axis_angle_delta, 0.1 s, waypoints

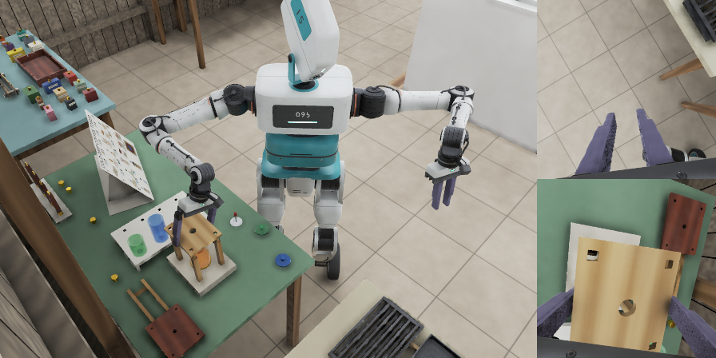R 440 -369 914, 24 -23 -94, 69 -64 33, 127. L 333 471 1008, 16 8 -98, 42 -91 0, 32. Base. Camera 1319 -7 2112, -70 -7 -72, -7 100 -3

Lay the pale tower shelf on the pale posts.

right position: 0.3 0.3 -0.7; rotation: 0.33 -0.39 -0.86 0.9; gripper: 12.2
left position: 0.0 0.0 0.0; rotation: -0.27 -0.43 -0.86 0.2
base: 0.0 0.0 0.0
